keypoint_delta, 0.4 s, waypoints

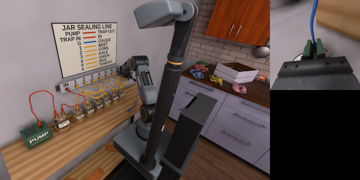R 15 602 1207, 37 63 68, -41 77 -49, 13. Base. Camera 757, 5 53 85, 99 -10 0

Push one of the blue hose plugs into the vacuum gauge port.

R493499504493510495504490508
